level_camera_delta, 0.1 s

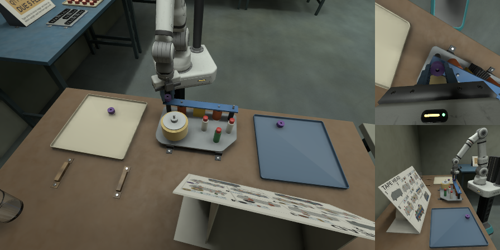R -80 595 608, 0 100 0, 92 0 40, 32. Base. Camera 721, 1 79 61, 100 -2 0

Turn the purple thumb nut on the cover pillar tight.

R500500501500510500494 B500500500
